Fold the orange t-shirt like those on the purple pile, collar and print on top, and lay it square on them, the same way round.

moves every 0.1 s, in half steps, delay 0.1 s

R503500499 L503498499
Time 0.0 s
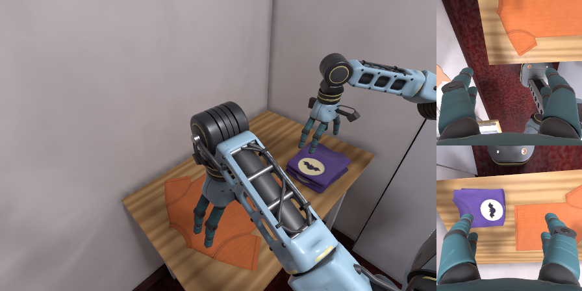C539 R569616396500600500422500437112t519434631i519566631m481566631r481434631e642584383 L496603320500600500578500563112t519566631i519434631m481434631r481566631e538584267

B503503500
B510511500
B520523500
B529533500
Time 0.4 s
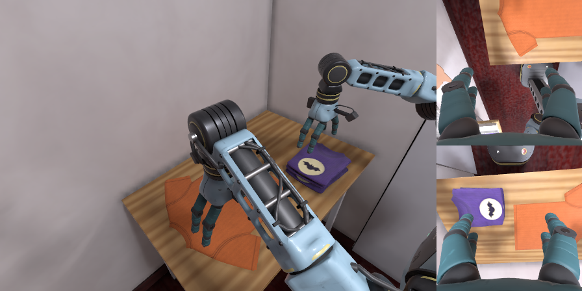C539 R565616396500600500422500437112t519434631i519566631m481566631r481434631e635584384 L491602320500600500578500563112t519566631i519434631m481434631r481566631e532584268

B535541500
B539545500
B541547500
B540545500
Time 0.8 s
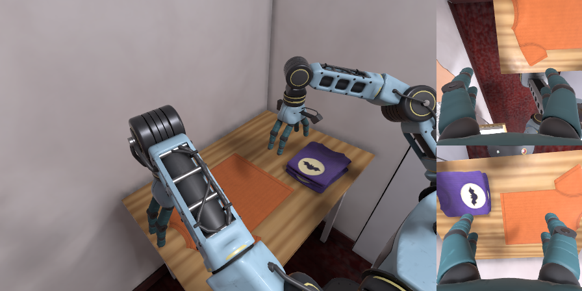C539 R539616397500600500422500437112t519434631i519566631m481566631r481434631e612584385 L465603321500600500578500563112t519566631i519434631m481434631r481566631e508584269

B535540500
R507498500 B528532500
B519522500
B509510500
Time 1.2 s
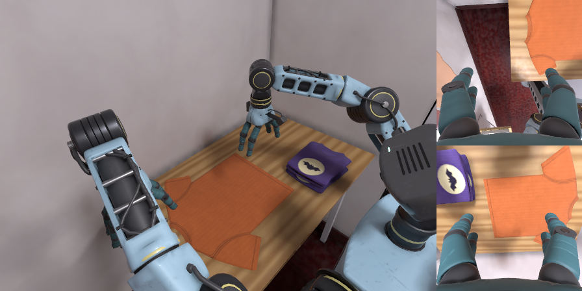C539 R520616398501600500422500437112t519434631i519566631m481566631r481434631e594584385 L446603322501600500578500563112t519566631i519434631m481434631r481566631e489584269

hold
hold
hold
hold
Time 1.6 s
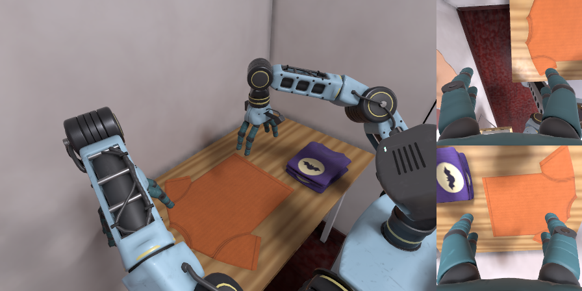C539 R521616398500600500422500437112t519434631i519566631m481566631r481434631e593584385 L448602322500600500578500563112t519566631i519434631m481434631r481566631e489584269

hold
hold
hold
R510502499500504500500t500503500i500497500m500497500r500503500 L513502502500504500500t500497500i500504500m500504500r500496500
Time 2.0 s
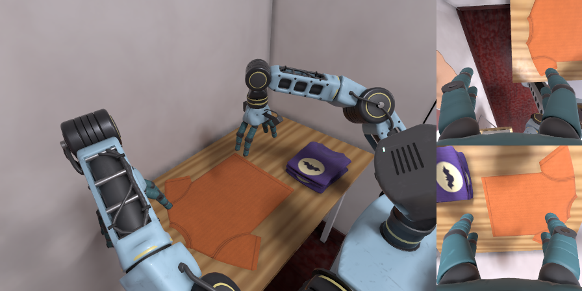C539 R520616398500600500422500437112t519434631i519566631m481566631r481434631e593584385 L447603322500600500578500563112t519566631i519434631m481434631r481566631e489584269

R513506499500510500500t500512500i500488500m500488500r500512500 L521508502500510500500t500488500i500512500m500512500r500488500
R514510500500514500500t500512500e516500516 L528512505500514500500t500488500i500512500m500512500r500488500e491512482
R517510500500518500500t500511500i500489500m500489500r500511500e520502521 L535514505500518500500t500489500i500511500m500511500r500489500e487516479
R520514499500520500500t500511499i500490499m500490499r500510499e521500519 L540516505500520500500t500489500i500511500m500511500r500489500e485520480
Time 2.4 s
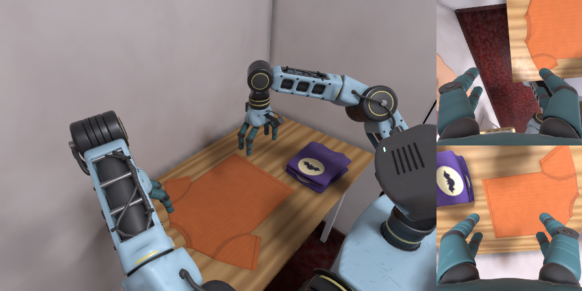C539 R522617398500600500418500443091t519447631i519554632m481554632r481446632e595583387 L450605323500600500582500557091t519553631i519446631m481446631r481554631e488586266

R523516498500522500500t500511500i500489500m500489500r500511500 L542518506500522500500t500489500i500511500m500511500r500489500e486520481
R524518500500526500500t500511500i500489500m500489500r500511500 L546520507500524500500t500489500i500511500m500511500r500489500e485524480
R526520501500528500500t500512500i500488500m500488500r500512500e529498517 L548524508500528500500t500489500i500511500m500511500r500489500e483526482
R527522499499530502500t500512500i500489500m500489500r500511500e529502525 L552528509500530500500t500489500i500511500m500511500r500489500e481530482
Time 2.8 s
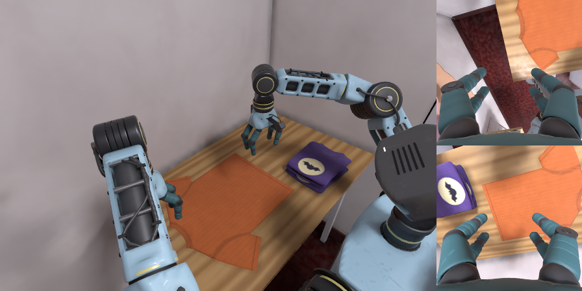C539 R526621398500600500411500455065t519461631i519542631m481542631r481458631e600582390 L457609324500600500589501545065t519540631i519458631m481458631r481542631e485589263

R527524499499530502500t500511500i500489500m500489500r500511500 L554532510501532498500t500489500i500511500m500511500r500489500e478532485
R529528500500532500500t500505500i500490500m500490500r500510500 L557534509501532498500t500495500i500510500m500510500r500490500e477534487
R529530500500534500500t500504500i500495500m500495500r500505500 L557536509501534498500t500495500i500505500m500505500r500495500e476534489
R530532498500536500500e531502518 L558540507500534500500t500498499i500502499m500502499r500498499e477534492
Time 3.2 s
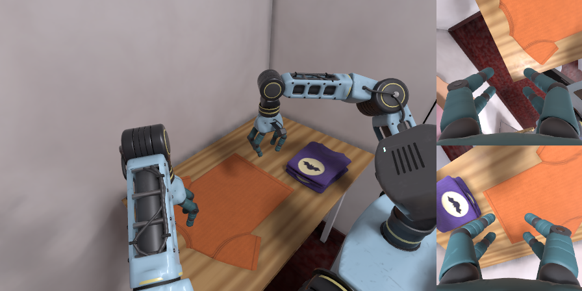C539 R530625398500600500404500472044t519470631i519531631m481531631r481469631e606582393 L466615326500600500596500528045t519530631i519469632m481469632r481531632e482595260

R530534498500536500500t500508498i500491498m500491498r500509498e531508526 L559542509500536500500t500491498i500510498m500510498r500490498e480530494
R530536498500538500500t500501500i500498500m500498500r500502500 L561546510498538499500t500499500i500502500m500502500r500498500e481532497
R532540500500538500500i500499500m500499500r500501500 L560548511499538497500t500495499i500509498m500509498r500491498e481530499
R532542500500538500500t500497501e529508517 L558552510501540498500t500503501i500498501m500498501r500502501e485526497
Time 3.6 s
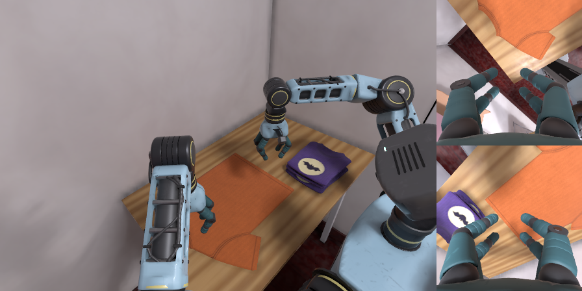C539 R534632398500600500400500494037t519474631i519527631m481527631r481473631e611583396 L476622327499600499600501506035t519525631i519475631m481475631r481525631e478600259

R530542498500540500500e528514523 L559552509501540498500
R530542498499540502500t500499500 L559554509501540498500i500496501m500496501r500504501
R529544500499540502500 L557556509498540499500
R529546500500540500500 L555556508500540500500
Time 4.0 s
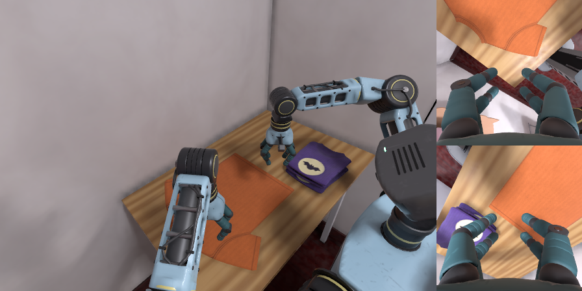C539 R539639398499600500402499518040t519472631i519528631m481528631r481472631e616585400 L485632329499600500598501483039t519528631i519473631m481473631r481527631e477603258

R527546499500538500500 L552556509500540500500
R526546498500538500500e519516518 L552556509501538498500
R526544498500536500500 L550558507501536498500
R524546500498534499500 L548558508501532498500
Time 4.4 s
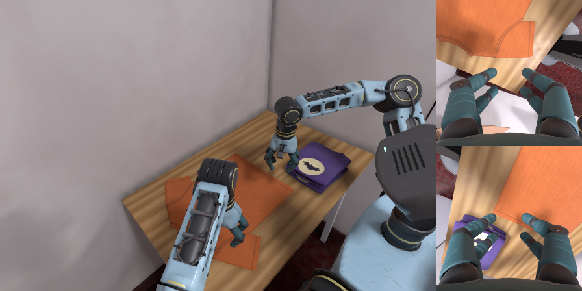C539 R543647397500600500408500539040t519472631i519528631m481528631r481472631e620586402 L494642331499600500592501461039t519528631i519472631m481472631r481528631e476605259

R523546498500530500500 L544558506501530498500
R520548499500528500500 L540558505499528497500
R520548499500528500500 L537558506500528500500e496500514
R519546501500526500500 L535556505500526500500
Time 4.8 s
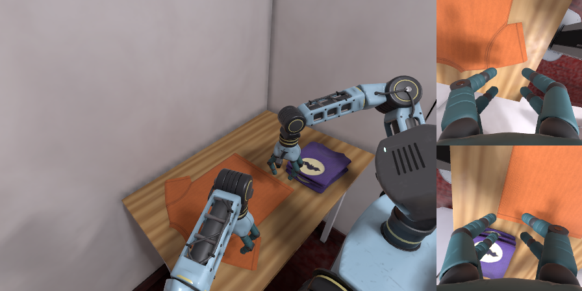C539 R547655397500600500416500555040t519472631i519528631m481528631r481472631e622588403 L501652332500600500584500445039t519528631i519472631m481472631r481528631e474606261

R517544500499524502500e508520520 L533554505500526500500
R516542498499522502500 L529552503501524498500
R514540497500522500500 L527550503501522498500
R513536499500520500500 L525546502501518498500
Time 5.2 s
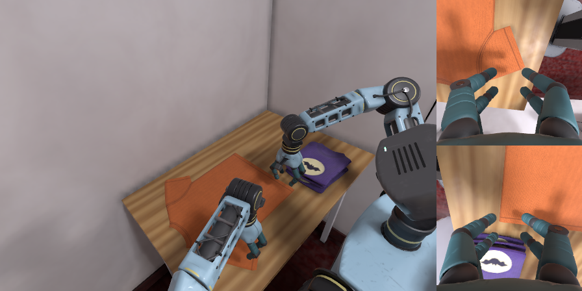C539 R549663398500600500425500566040t519472631i519528631m481528631r481472631e623590406 L506661333500600500575500434039t519528631i519472631m481472631r481528631e473607264

R511532498500518500500 L522540503500516500500
R510528499500514500500 L521536502500516500500
R510524499500512500500 L516530501500514500500
R507516500500508500500 L512520501
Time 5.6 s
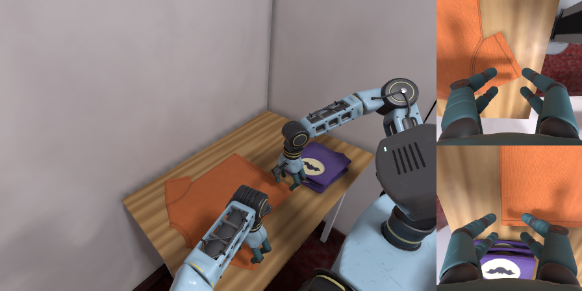C539 R551668398500600500431500573040t519472631i519528631m481528631r481472631e623591407 L509668334500600500568500427039t519528631i519472631m481472631r481528631e472607267

hold
hold
R501500498
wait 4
R503498499
hold
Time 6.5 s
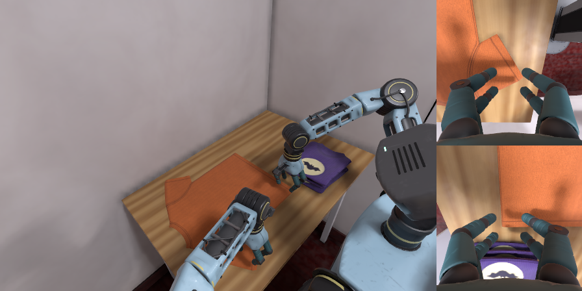C539 R551669397500600500433500574040t519472631i519528631m481528631r481472631e624591407 L510669334500600500567500426039t519528631i519472631m481472631r481528631e472607268

hold
R501506498 L503506499
R500512500 L502512501
R500520500 L502520501
R499526502 L499526502
R499528502e491520513 L499530502
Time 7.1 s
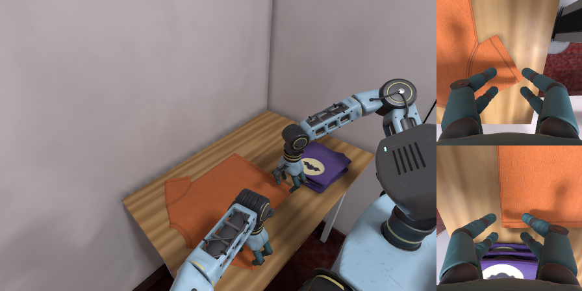C539 R551672398500600500433500574040t519472631i519528631m481528631r481472631e623592408 L510671334500600500567500426039t519528631i519472631m481472631r481528631e472608268

R499530502e491524518 L499530502e498502506
R499526502500502500500e492522516 L501526503
R499520502 L499520502
R500512500 L500514500
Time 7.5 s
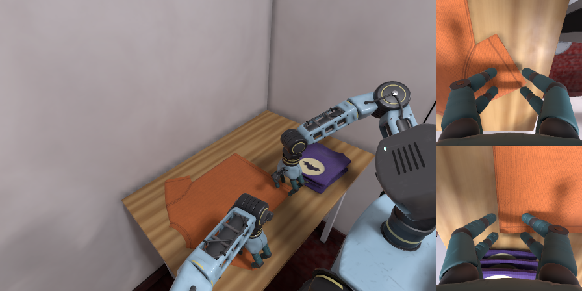C539 R550677398500600500433500574040t519472631i519528631m481528631r481472631e621596410 L509677335500600500567500426039t519528631i519472631m481472631r481528631e471608270

R500506500 L500506500
hold
hold
hold
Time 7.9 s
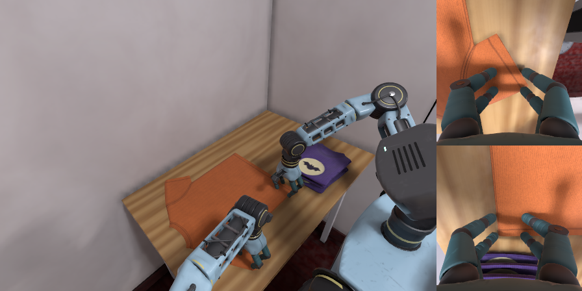C539 R550678398500600500433500575040t519472631i519528631m481528631r481472631e621596410 L509678335500600500567500426039t519528631i519472631m481472631r481528631e471609270

hold
R501500498 L501500498
R501504498 L501502498
hold
R501506498 L503502499
R503506499 L503502499
R503506499
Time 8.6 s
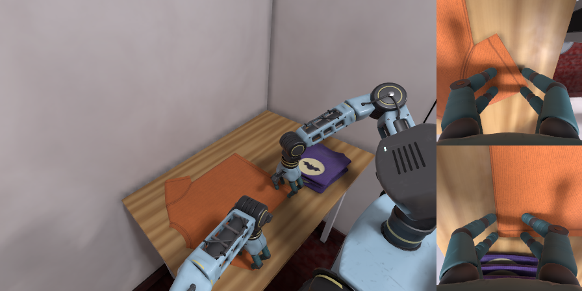C539 R550679398500600500433500575040t519472631i519528631m481528631r481472631e620596410 L509678335500600500567500426039t519528631i519472631m481472631r481528631e471609270

R503506499
L501502498
R501504498
hold
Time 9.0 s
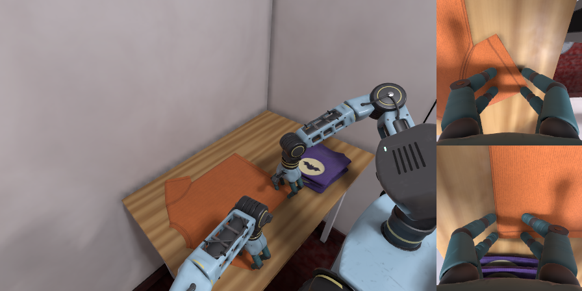C539 R550679398500600500433500575040t519472631i519528631m481528631r481472631e620597411 L509679335500600500567500426039t519528631i519472631m481472631r481528631e471609270

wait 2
Ri500501500m500501500
R503502499500500500500 L500500500502500501500
R503504499502500501500
L503502499503500502500
R503504499503500502500 L503502499503500502500
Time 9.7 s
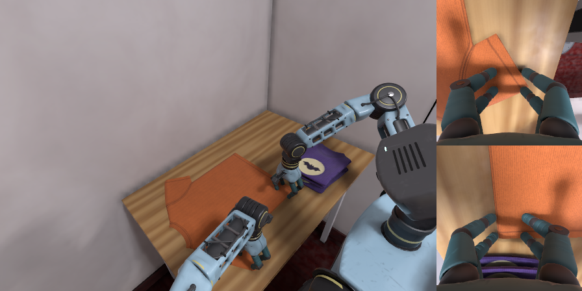C539 R550680398499600501433499575040t519472631i519528631m481528631r481472631e621596410 L509679335500600500567501426039t519528631i519472631m481472631r481528631e471609270

Rm500501501 L503502499503500502500
L501502498
hold
Rr500499500 L500504500
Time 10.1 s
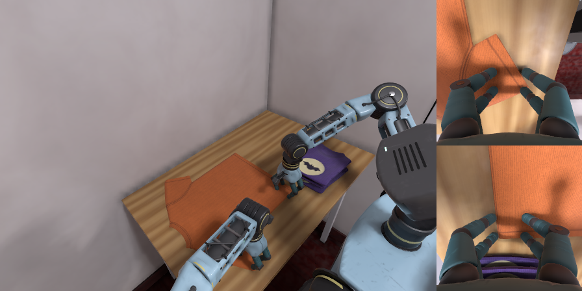C539 R550680398498600502433497575040t519472631i519528631m481528631r481472631e621596410 L509679335499600502567502426039t519528631i519472631m481472631r481528631e471609270

Lr500501500
hold
Ri500501501
R500506500
Li500499500m500499500
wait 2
Rt500505500i500495500m500495500r500505500 Lt500495500i500505500m500505500r500496501
R499504502 L499502502
R497504505i500494500m500495500r500505500 L497502505t500495500i500505500m500505500
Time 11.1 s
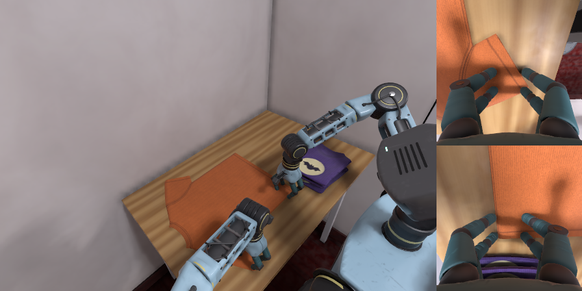C539 R550680398498600502433497575037t519473631i519527631m481526631r481474631e621596410 L509679335499600502567502426035t519525631i519474631m481474631r481527631e471609270

R497504505t500505500i500494500m500495500r500505500 L496504507t500495500i500505500m500505500r500495500
R497504505t500505500i500494500m500495500r500505500 L496504507t500495500i500505500m500505500r500495500
R497504505t500505500i500494500m500495500r500505500 L496502507t500495500i500505500m500505500r500495500
R497504505t500505500i500494500m500495500r500505500 L496502507t500495500i500505500m500505500r500495500
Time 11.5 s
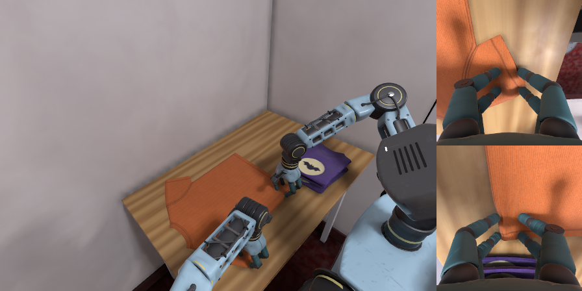C539 R549680399498600502433497575025t519480631i519521631m481521631r481480631e620597410 L508679336499600502567502426023t519519631i519479631m481479631r481524631e471609270

R497504505t500505500i500494500m500495500r500505500 L495502504t500495500i500505500m500505500r500495500
R497504505t500505500i500495500m500495500r500505500 L495504504t500494500i500505500m500505500r500495500
R497504505t500505500i500495500m500495500r500505500 L497504505t500494500i500505500m500505500r500495500
R498504503t500505500i500495500m500495500r500505500 L496502507t500494500i500505500m500505500r500496500
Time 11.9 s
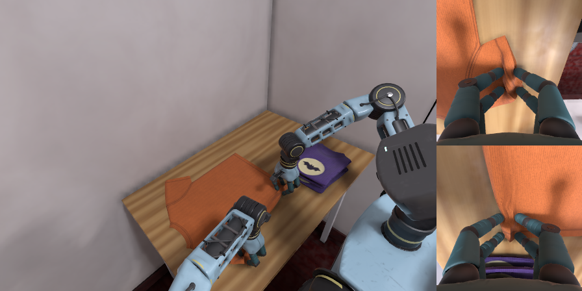C539 R548679400498600502433497575014t519485631i519515631m481516631r481485631e619597411 L507679337499600502567502426012t519513631i519485631m481485631r481519631e471609271

R497506505t500505500i500495500m500496500r500505500 L496504507t500494500i500505500m500505500r500496500
Rt500505500i500495500m500496500r500505500 L497504505t500494500i500505500m500505500r500496500
R498504503t500506500i500495500m500496500r500505500 L498502503t500494500i500505500m500505500r500496501
Rt500506500i500495500m500496501r500505500 Lt500494499i500505500m500505500r500496500
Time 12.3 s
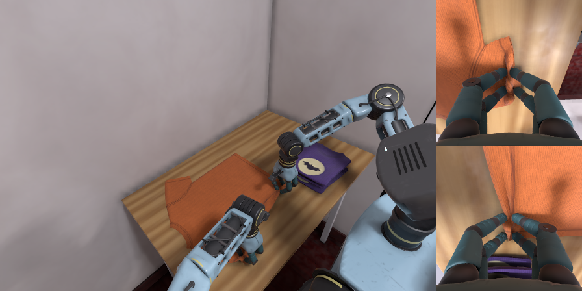C539 R547679401498600502434497575004t519490632i519511631m481511631r481490631e619597411 L506679338498600502567503426001t519506632i519490631m481490631r481514631e471609271

Rt500507499i500495500m500496500r500506500 L499504502t500498499i500506499m500505500r500496500
Rt500502499i500496500m500495500r500507499 Li500502499m500506500r500495500
Ri500499499m500494499r500508498 Lm500506500r500495500
Rt500509496i500490496m500490496r500512495 Lm500504499r500494500
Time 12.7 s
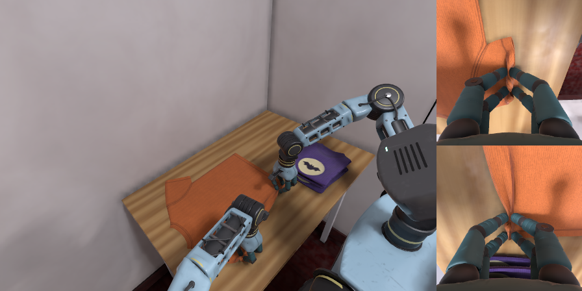C539 R547679401498600502433497575002t519491633i519510632m481510632r481492633e619597411 L506679338498600502567503426001t519507632i519490632m481493632r481512632e471609271

Rt500522489i500472484m500473484r500529482 Lt500496499i500504499r500497499
Rt500531480i500459469m500460469r500542466 L501504498t500485492i500522489m500521488r500479489
Rt500534476i500455462m500456462r500545459 L501504498500500500500t500474483i500537475m500536473r500464475
Rm500457462 L501504498t500467475i500545461m500544459r500456462
Lt500468476i500544462r500456463
Ri500456462
R503504499
hold
L501502498
R503502499 L501496498
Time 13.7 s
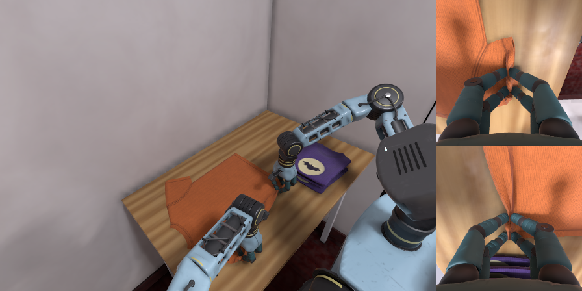C539 R547679401498600502433497575000t519493632i519509632m481509631r481493632e619597411 L506679338498600502567503426000t519506632i519490631m481494632r481510632e471609271

R503500499498500499500 L501490498498500499500
R503498499497500498500 L500484500497500498500
R503496499 L499478502
R500494500495500497500 L498472503497500498500
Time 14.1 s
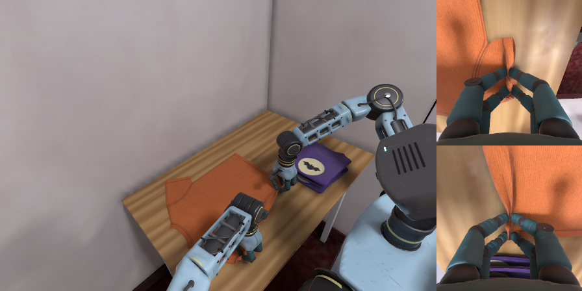C539 R547679401499600501433499575000t519493632i519509632m481509631r481493632e619597411 L506677338499600501567501426000t519506632i519491631m481494632r481510632e471609271

R499492502 L497470505498500496500
R499492502495500497500 L496468507496500495500
R499490502495500497500 L493466510495500497500
R498490503495500497500 L489464512493500496500
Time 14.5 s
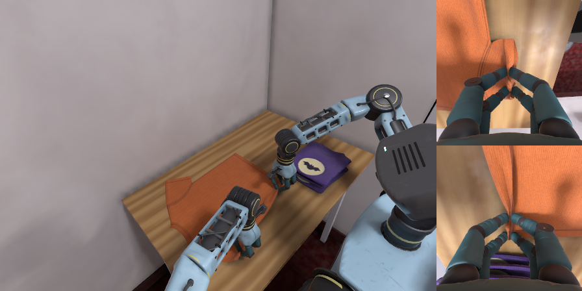C539 R547678402501600498433502575000t519493632i519509632m481509631r481493632e618598411 L505672339501600499567498426000t519506632i519491631m481494632r481510632e471608271

R498488503496500495500 L486462517495500497500
R497490505494500494500 L484462520494500494500
R496488507494500494500 L480462523493500496500
R494490508493500496500 L477464528493500496500
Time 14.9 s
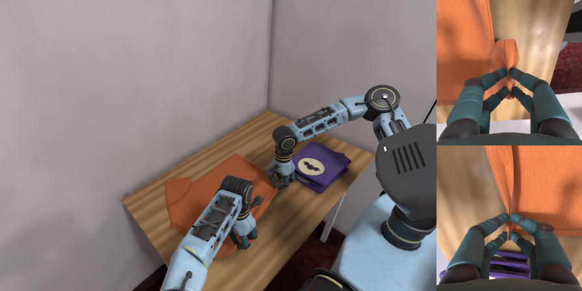C539 R546676403504600495434506574000t519493632i519509631m481509631r481493632e617599411 L502665342505600495567493426000t519506632i519491631m481494632r481510632e472606274

R494488508493500496500 L473466533493500496500
R493490510493500496500 L468468536494500494500e508484532
R492490509494498494500 L466470540494500494500
R489492512494500494500 L462474542493500496500
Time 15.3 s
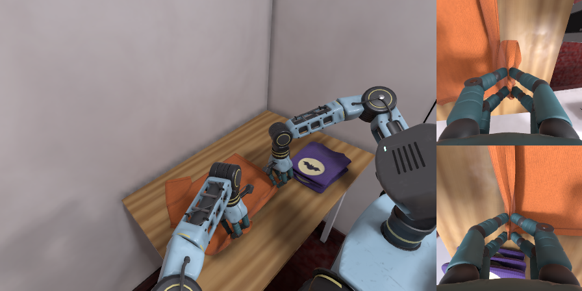C539 R545674404507599491434511574000t519493632i519509631m481509631r481492632e615600412 L497660348508599491566488426000t519506632i519491631m481494632r481510632e473604279

R489492512493500493500 L460480545493500496500
R488494514492500494500 L458486549493500496500
R488496514492500494500 L458492549494500494500
R488498514493500496500 L458496549494500494500
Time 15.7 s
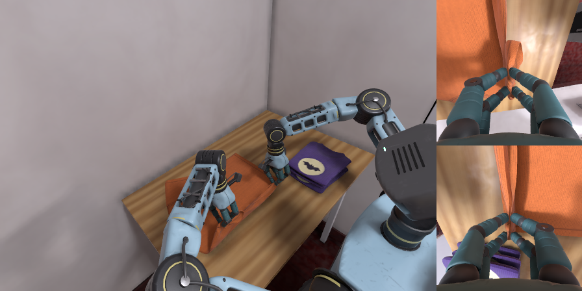C539 R542673407511599487434517573000t519493632i519509631m481509631r481492632e611602412 L489657356512598487566482427000t519506632i519491631m481494632r481510632e474603287

R489500512494500494500 L458502549494500494500
R489500512494500494500 L458508549493500496500
R489502512493500493500 L460514548493500496500e514510562
R491502511492500494500 L463518545493500496500
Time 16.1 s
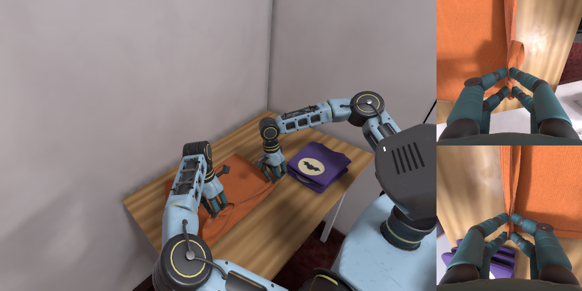C539 R540673409515597483435523573000t519493632i519509631m481509631r481492632e607604412 L482658365516597483565477428000t519506632i519491631m481494632r481511632e475605297

R492504512493500496500 L466522540493500496500
R493504510493500496500 L468526536495500497500
R493506510494500494500 L472530532495500497500
R493506507494500494500 L475532529495500497500
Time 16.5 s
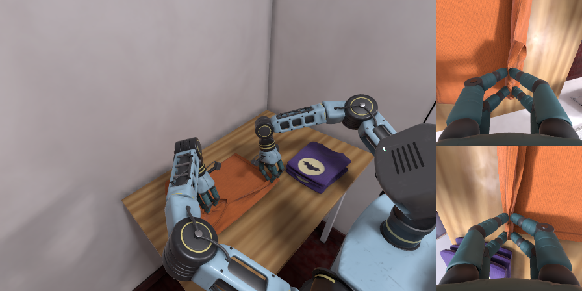C539 R539674411518596479436528571000t519493632i519509631m481509631r481492632e604606412 L476662371519596479564472429000t519506632i519491631m481495632r481511632e477608307

R494508506494498494500 L479534524495500497500
R497508505495498497500 L481534521496500495500
R498508503495500497500 L486532517496500495500
R498506503496500495500 L489532512495500497500
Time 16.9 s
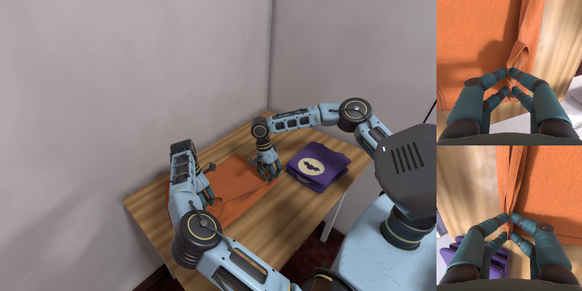C539 R538675412521595476436532570000t519493632i519509631m481508631r481492632e601609412 L472668375522595476563468430000t519506632i519491631m481495632r481511632e479614314

R499506502496500495500 L493530510495502497500
R499506502496500495500m500458463e483506493 L494528506
R500506500 L497526505497500498500
R500504500497500498500 L499524502m500543460
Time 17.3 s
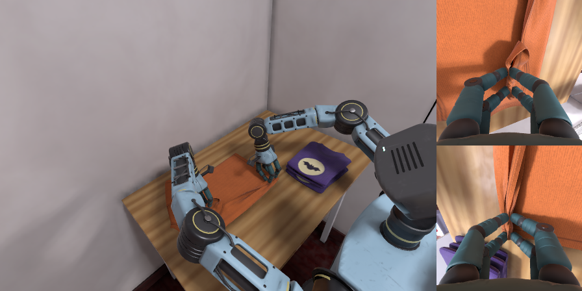C539 R537677412524594474437535569000t519493632i519509631m481508631r481492632e598610411 L471673377524593473562465430000t519506632i519491631m481495632r481511632e480617318

R501504498497500498500 L499520502497500498500
R503504499 L500516500
R503502499498500499500 L500512500
L501508498
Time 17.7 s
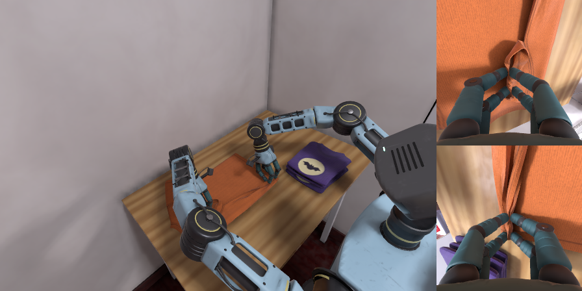C539 R537677412525593472438537569000t519493632i519509631m481508631r481492632e597610411 L471676377525593472562463431000t519506632i519491631m481495632r481511632e481620320

R501500498
hold
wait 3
L502498497
hold
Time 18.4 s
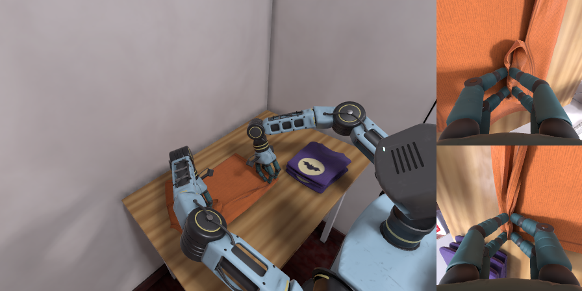C539 R537677412525593472438537569000t519493632i519509631m481508631r481492632e597611411 L471677377525593472562463431000t519506632i519491631m481495632r481511632e481620320

hold
hold
R500498500502500501500t500533476m500458464 L501498498502500501500
R498498503505500503500t500524483i500465474m500467475r500536472e505506503 L499498502505500503500t500477484i500535475m500534473r500465475
R497498505507500507500t500503495i500490493m500491493r500510491e507508507 L498498503508500506500t500499495i500510493m500508492r500489492
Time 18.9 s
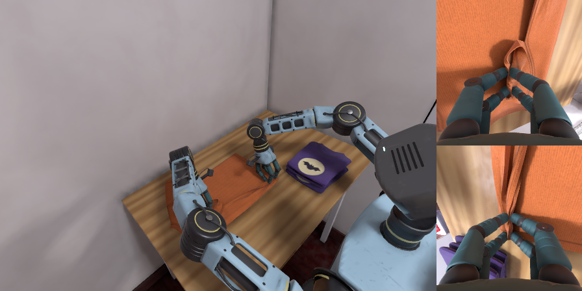C539 R537677412524593473437536569000t519492632i519509631m481508631r481492632e597611411 L471677377524593473562464430000t519506632i519491631m481495632r481511632e480620319

R497498505509500508500t500485499i500513499m500514499r500486498 L497498505509500508500t500517499i500487499m500484499r500512499
R497498505509500508500t500482500i500519501m500518501r500481499 L497498505509500508500t500520500i500481501m500479500r500516500e499488494
R497498505509500508500t500481501i500522502m500521502r500479501 L495498504509500508500t500520501i500479502m500477501r500519501
R496498507509500508500t500492500i500511501m500511501r500489500 L495498504510498507500t500508501i500489501m500488501r500510501
